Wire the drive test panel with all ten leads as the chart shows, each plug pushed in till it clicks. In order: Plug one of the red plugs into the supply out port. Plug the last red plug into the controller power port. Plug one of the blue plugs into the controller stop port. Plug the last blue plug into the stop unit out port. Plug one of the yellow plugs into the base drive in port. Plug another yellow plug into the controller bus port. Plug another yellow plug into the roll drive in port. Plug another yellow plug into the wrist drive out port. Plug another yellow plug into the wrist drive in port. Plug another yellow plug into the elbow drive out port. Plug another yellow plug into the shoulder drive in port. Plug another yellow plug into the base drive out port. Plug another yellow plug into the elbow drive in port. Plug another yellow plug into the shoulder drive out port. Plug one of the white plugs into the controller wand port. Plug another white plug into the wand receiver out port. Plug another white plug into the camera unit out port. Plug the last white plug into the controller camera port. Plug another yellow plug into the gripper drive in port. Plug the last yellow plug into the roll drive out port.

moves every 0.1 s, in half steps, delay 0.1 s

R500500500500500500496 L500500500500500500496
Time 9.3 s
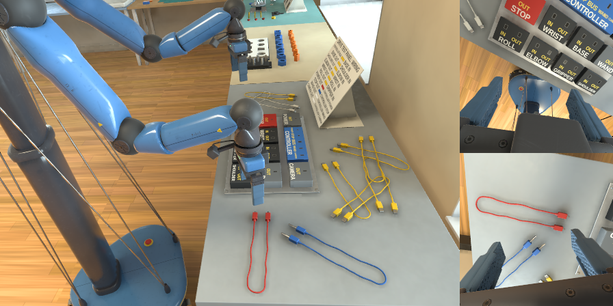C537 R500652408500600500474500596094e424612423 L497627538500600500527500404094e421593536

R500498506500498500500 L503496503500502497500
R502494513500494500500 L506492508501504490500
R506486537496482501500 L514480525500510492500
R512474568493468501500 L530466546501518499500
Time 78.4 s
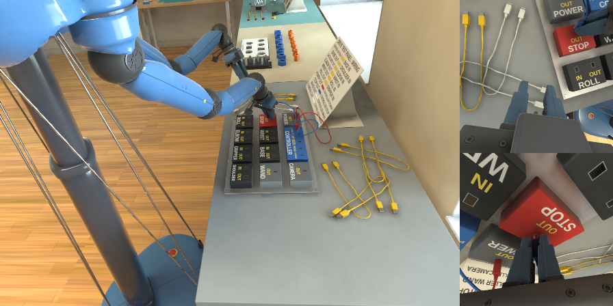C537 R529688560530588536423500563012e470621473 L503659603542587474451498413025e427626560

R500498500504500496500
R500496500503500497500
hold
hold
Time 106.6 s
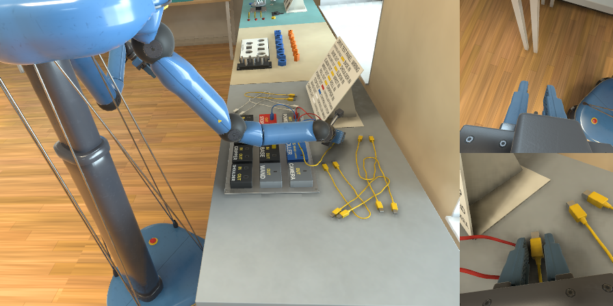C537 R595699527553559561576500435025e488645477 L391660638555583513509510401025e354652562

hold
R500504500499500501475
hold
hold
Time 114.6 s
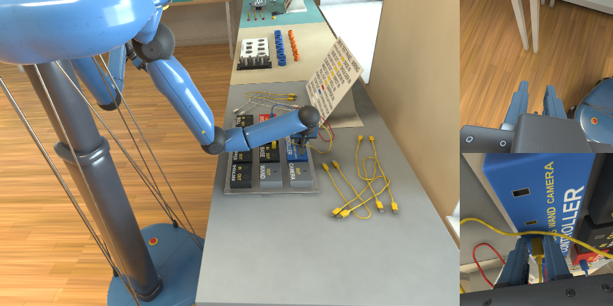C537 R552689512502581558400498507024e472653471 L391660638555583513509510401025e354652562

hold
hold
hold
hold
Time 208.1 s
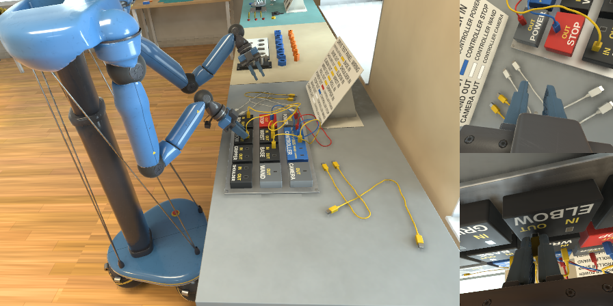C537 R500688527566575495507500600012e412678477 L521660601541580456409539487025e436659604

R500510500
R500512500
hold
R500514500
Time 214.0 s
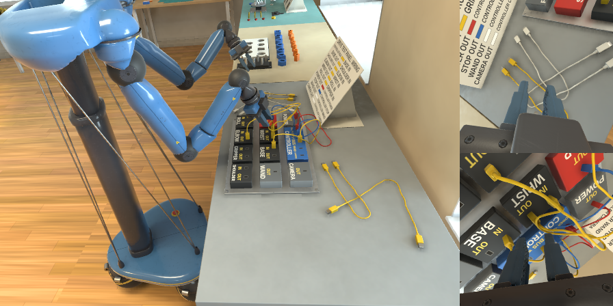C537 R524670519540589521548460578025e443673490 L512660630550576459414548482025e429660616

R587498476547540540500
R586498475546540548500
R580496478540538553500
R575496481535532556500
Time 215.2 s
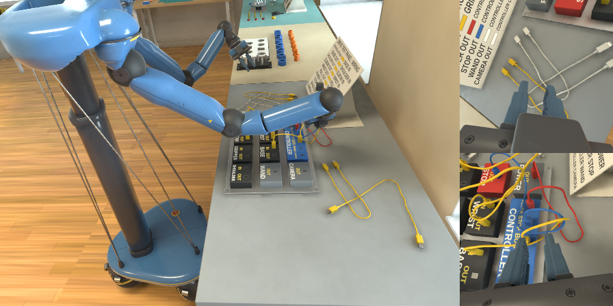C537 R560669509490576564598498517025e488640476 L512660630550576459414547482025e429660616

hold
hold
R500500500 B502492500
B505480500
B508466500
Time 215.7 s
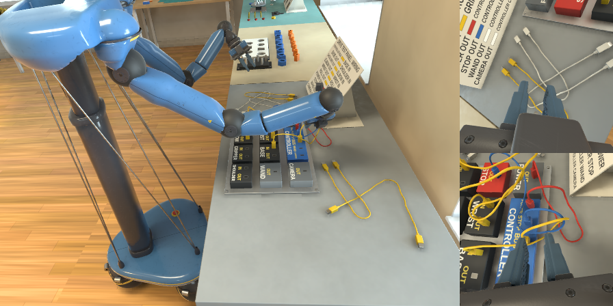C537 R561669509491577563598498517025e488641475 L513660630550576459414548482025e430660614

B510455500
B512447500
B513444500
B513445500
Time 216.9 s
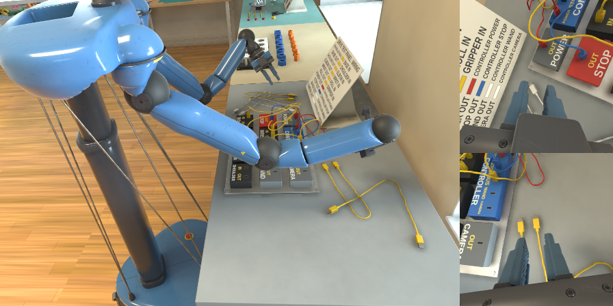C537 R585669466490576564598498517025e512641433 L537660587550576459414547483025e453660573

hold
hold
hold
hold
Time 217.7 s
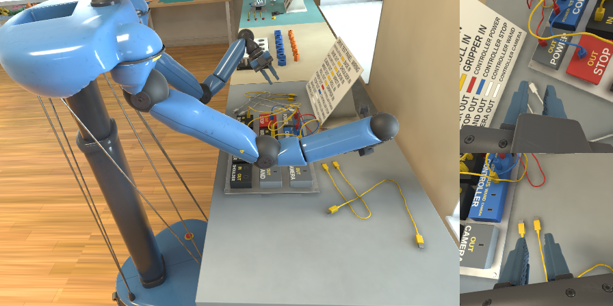C537 R584669467491577564598498517025e512641434 L536660588550576459414547482025e453660573

R495578517500502503500
R493602524500504503500
R493586521500504503500
R499550513499502501500
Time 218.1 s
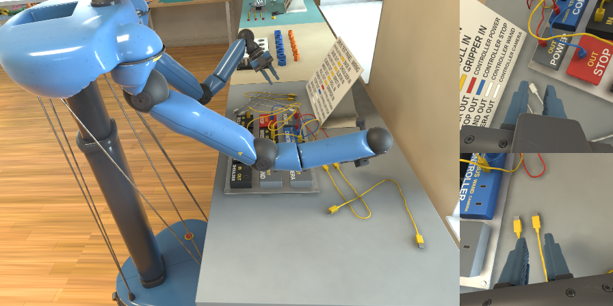C537 R583685470490576564599499516025e509644435 L536660587550576459414547482025e453660573

R499522504
R500506500
hold
hold
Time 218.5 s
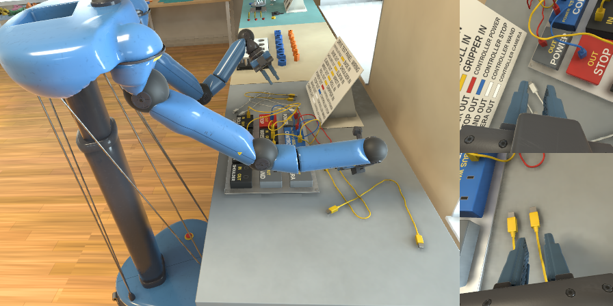C537 R583692472490577564599500515025e509644436 L536660587550576459414547482025e453660573

R499502507
R495506517
R492512534
R491518550500502500500
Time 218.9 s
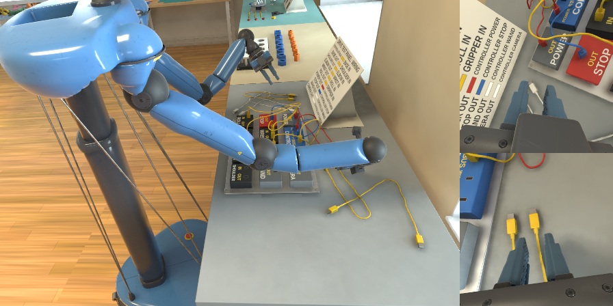C537 R583692474490577563599500515025e509645437 L536660587550576459414547482025e453660573

R492522548
R493524538
R496522521
R497516509
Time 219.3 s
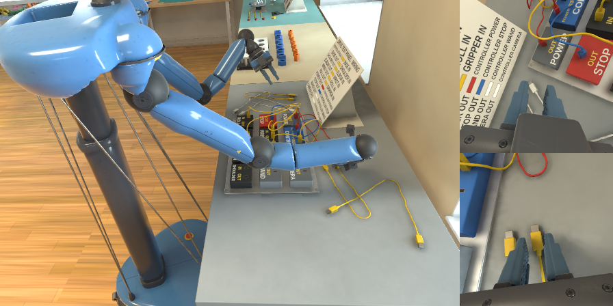C537 R581697483490577563599500515025e507646441 L536660587550576459414547482025e453660573

R499508501
hold
hold
R500498500500500500475
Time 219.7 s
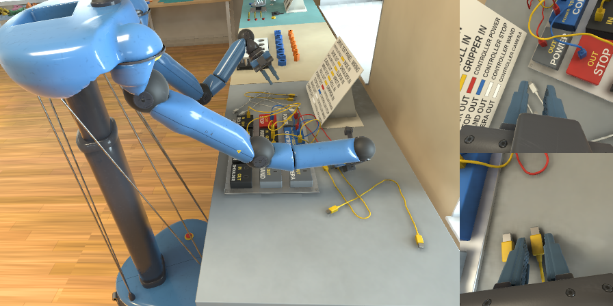C537 R581700485490577564599500515025e507646442 L536660587550576459414547482025e453660573

hold
hold
hold
hold
R500500500
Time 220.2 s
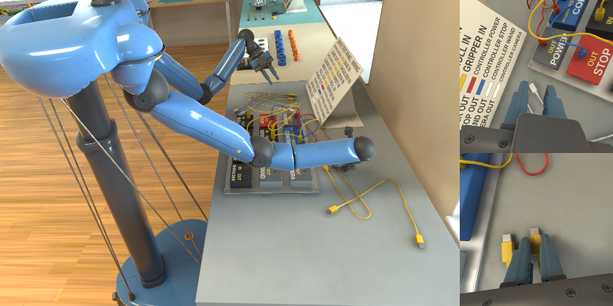C537 R581700485490577564599500515015e507646442 L536660587550576459414547482025e453660573

hold
hold
R501470490500504500500
R504442482500508500500
R504436473500512500500
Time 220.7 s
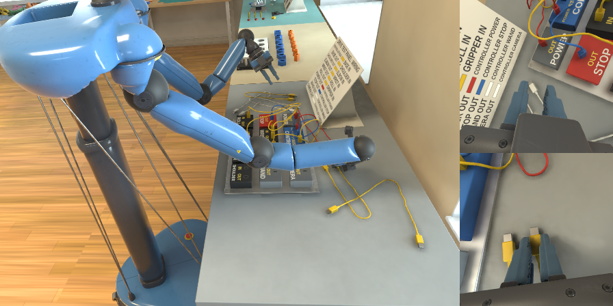C537 R581697484491577564599500513015e507647441 L536660587550576459414547482025e453660573

R507438467500516500500
R511430452500522500500
R516420438501532501500
R522412418501542501500
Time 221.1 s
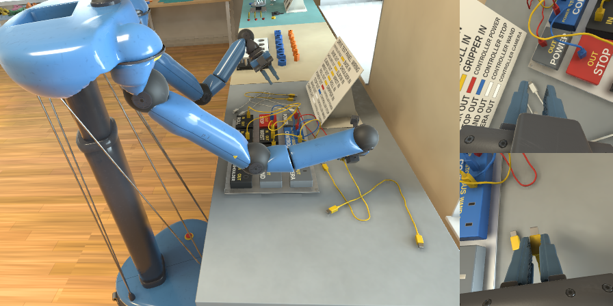C537 R583682476500577564600500500015e504650438 L536660587550576459414547482025e453660573

R524408401500548500500
R526416385500554500500
R525428374500560500500
R523448368500560500500
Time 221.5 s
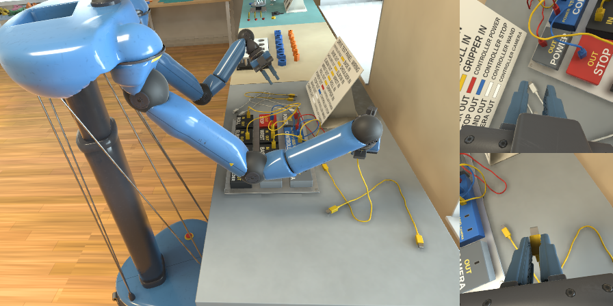C537 R588663454523577560593500464015e503651429 L536660587550576459414547482025e453660573

R518468370500560500500
R513492361500564500500
R505510354499568499500
R496530361499564499500
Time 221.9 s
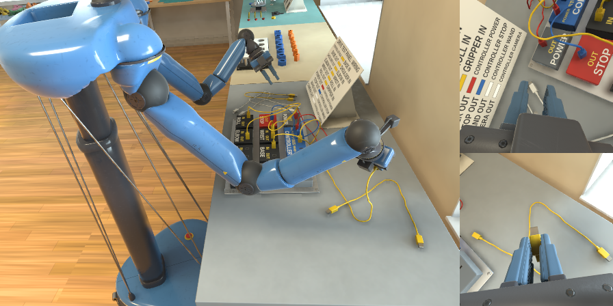C537 R592655424548577543566501425015e499652419 L536660587550576459414547482025e453660573

R487548373500558500500
R482564381499554501500
R478576391497548500500
R476580410499540499500
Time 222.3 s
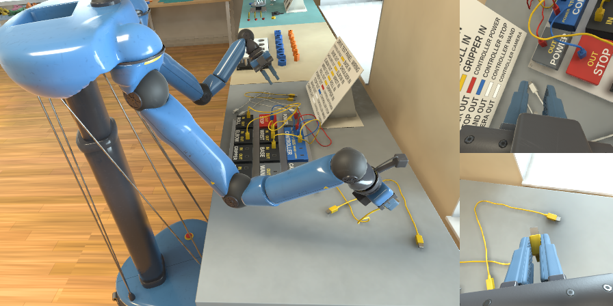C537 R589665395562577517525501403015e489659414 L536660587550576459414547482025e453660573

R477576427499532499500
R480572438499526501500
R480570446499522501500
R481564451499520499500
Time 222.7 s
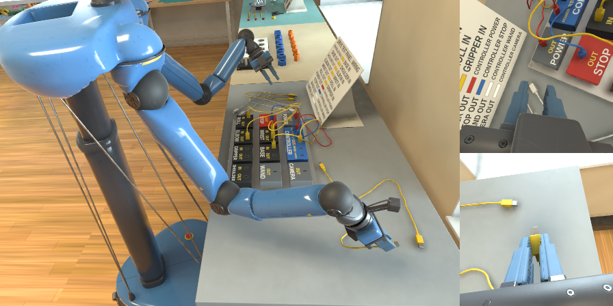C537 R584682377564577500499501400015e481664413 L536660587550576459414547482025e453660573

R483558455499518499500
R487550468499514501500
R493542482500508500500
R496530493500504500500
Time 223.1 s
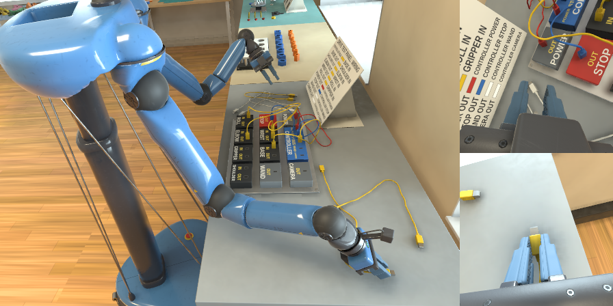C537 R581695367564577491486500401015e477666414 L536660587550576459414547482025e453660573

R497518497
R500508500
hold
hold
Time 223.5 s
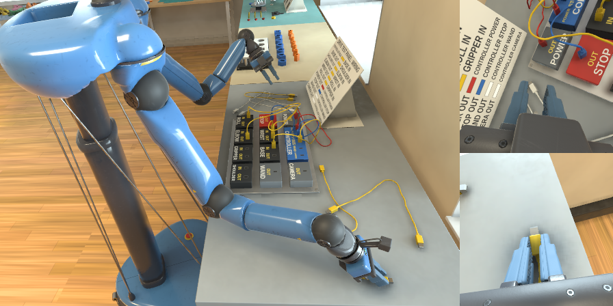C537 R580700366563577490484500401015e476667414 L536660587550576459414547482025e453660573

hold
R499500501500500500512
hold
hold
hold
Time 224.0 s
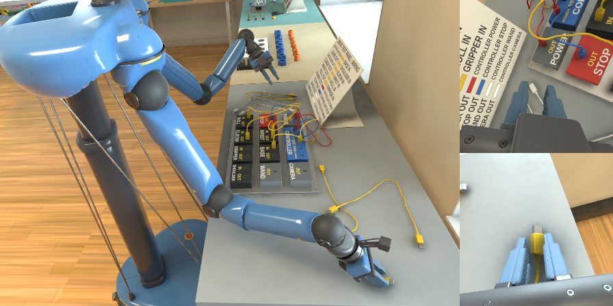C537 R580700366563577490484500401027e476667414 L536660587550576459414547482025e453660573

hold
hold
R499480499500500500533
R499456499
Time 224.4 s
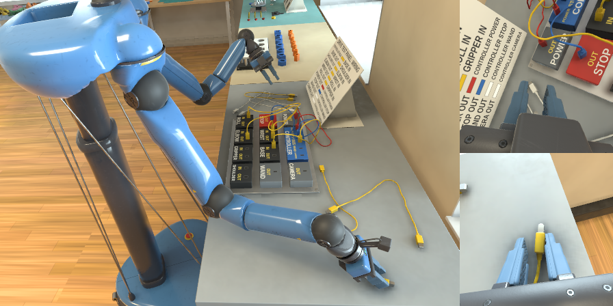C537 R580699367563577490484500401034e476667414 L536660587550576459414547482025e453660573

R500432500496496501500
R499420501490490504500
R497440503479478510500
R494472506469468517500
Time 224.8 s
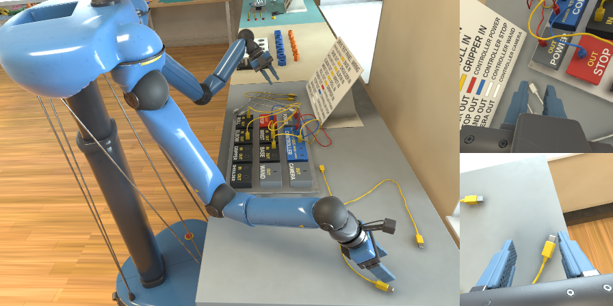C537 R580684366562577489490494401060e478665413 L536660587550576459414547482025e453660573

R493488507462460522500
R492490509458454523500
R492492509458450526500
R492492509459450527500
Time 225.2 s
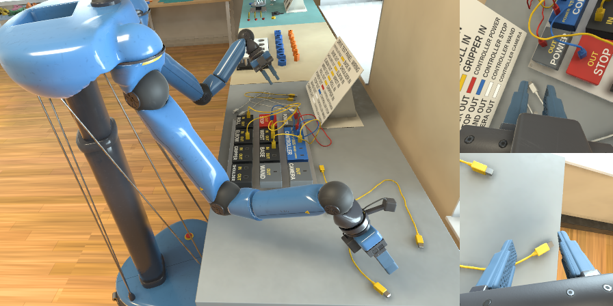C537 R578682368553583483525466409060e482664413 L536660587550576459414547482025e453660573

R490492507461450526500
R492492509462450527500
R492492509464450529500
R492492509465450530500
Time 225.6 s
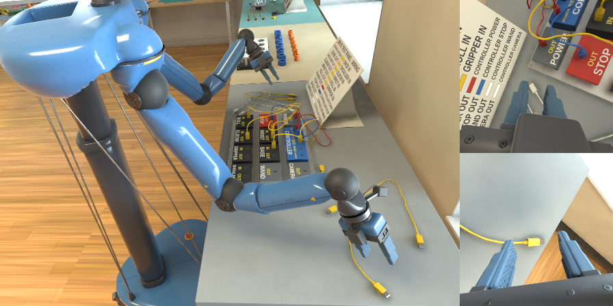C537 R576680370542587476564452440060e485662415 L536660587550576459414547482025e453660573

R490492507466450531500
R490492507468450533500
R490492507469448534500
R492492509471448536500
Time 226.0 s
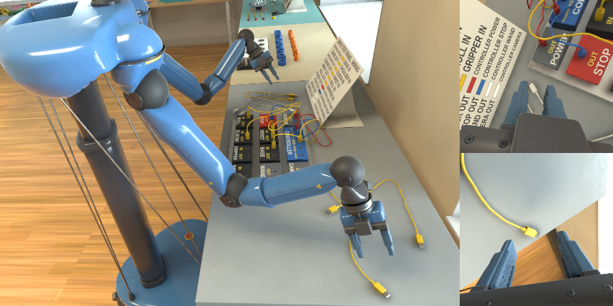C537 R574678372531589468591462482060e488661417 L536660587550576459414547482025e453660573

R492492509472450534500
R490492507474450536500
R490492507474450538500
R492492509476452538500
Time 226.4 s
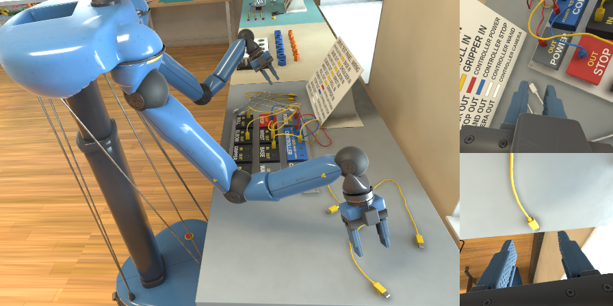C537 R572677373521589459596489526060e491659420 L536660587550576459414547482025e453660573

R490492510478452540500
R490492507479452541500
R490492507481452543500
R492492509482454541500
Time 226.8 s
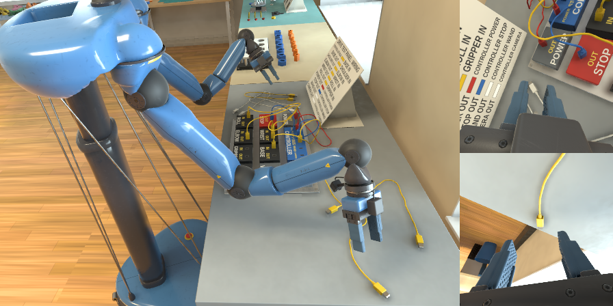C537 R570675375510586450578524558060e493658422 L536660587550576459414547482025e453660573

R492492509484454543500
R490492507484454545500
R490492507484456545500
R490492507486458545500
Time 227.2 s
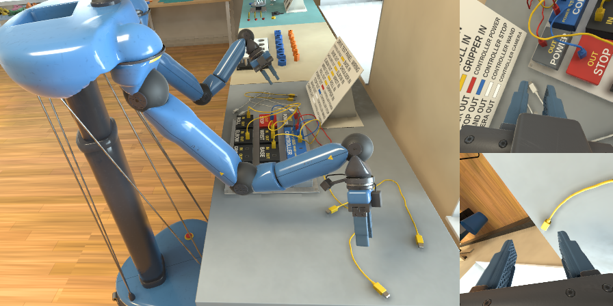C537 R568673377501581441540553575060e495657425 L536660587550576459414547482025e453660573

R490492510488458547500
R492492509489460548500
R490492507489462548500
R490492507491462550500
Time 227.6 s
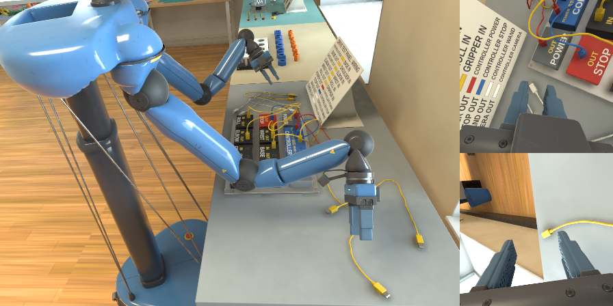C537 R566672379492574433493566575060e497657428 L536660587550576459414547482025e453660573

R490494507492464551500
R492492509492466551500
R492490509493466550500
R492492509495468551500
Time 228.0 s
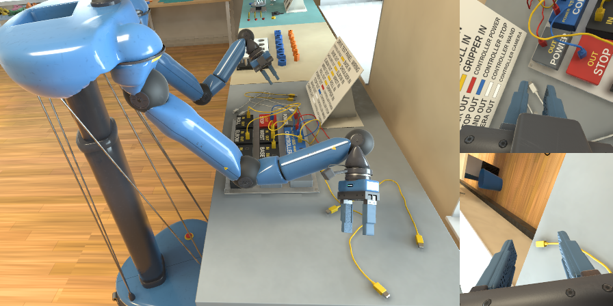C537 R564670381484565426448559563060e497656431 L536660587550576459414547482025e453660573

R490492507496470552500
R490492507496472552500
R490494507498476545500
R493494507499480538500
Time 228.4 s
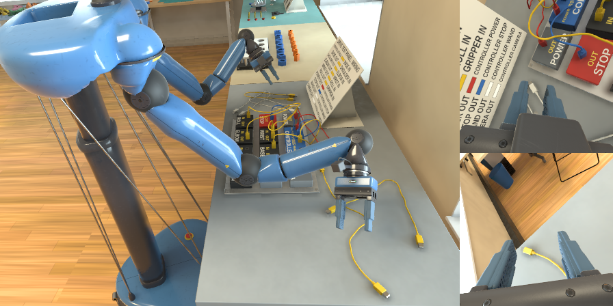C537 R562668383478556420417533546060e498656434 L536660587550576459414547482025e453660573

R496496504499488527500
R497498500499494513500
hold
hold
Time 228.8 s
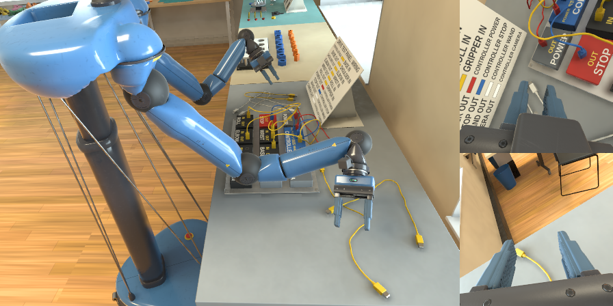C537 R561668383476552418410518538060e498656435 L536660587550576459414547482025e453660573

R500498500500500500500
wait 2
B503504500
B508511500
B513519500
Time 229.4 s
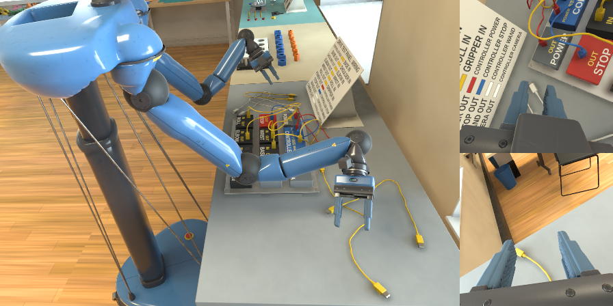C537 R561668384476552418409518538060e498656435 L536660588550576459414548483025e453660574

B518527500
B523533501
B526538501
B528542501
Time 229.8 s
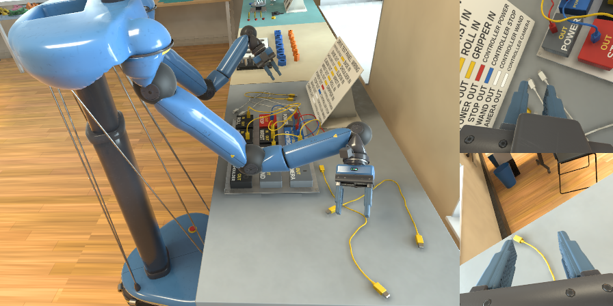C537 R566668397476552418409518538060e503656448 L541660601550576459414548482025e458660587

B530545500
B531546500
B531545500
B530544501
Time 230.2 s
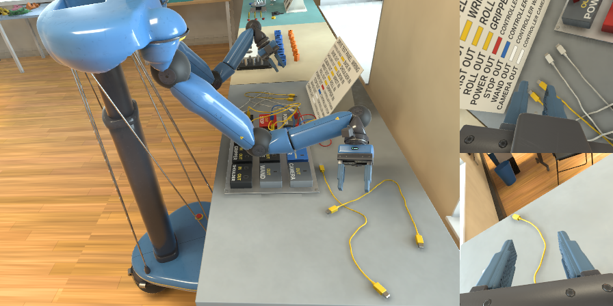C537 R573668420476552418409518538060e510656471 L548660624550576459414547482025e465660609

B528541501
B525536501
B521530500
B516524500
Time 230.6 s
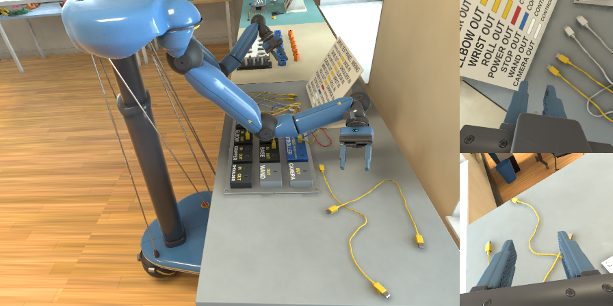C537 R581668442476551418409518538060e517656492 L555660646550576459414547482025e472660630

B511517500
B506509500
hold
hold
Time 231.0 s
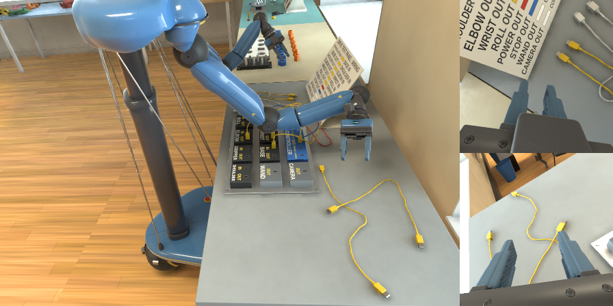C537 R584668451476551418409518538060e520656501 L558660655550576459414547482025e474660639

hold
hold
hold
hold
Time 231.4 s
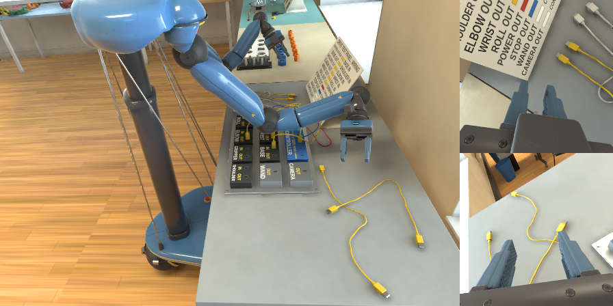C537 R583668450476552418409518538060e520656501 L558660654550576459414548482025e474660639

hold
hold
hold
R496508496501502501470
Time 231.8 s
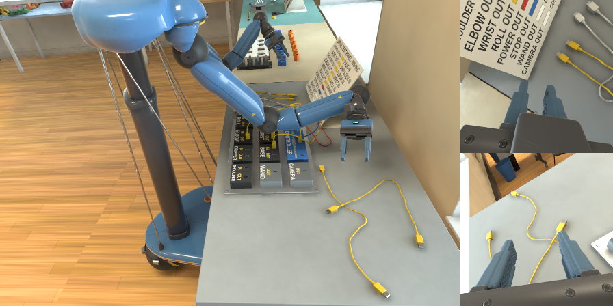C537 R584668450476552418409518538060e520656501 L558660654550576459414547482025e474660639

R490520490503508503500
R478548473504516507500
R468572458507524510500
R461584451507530510500
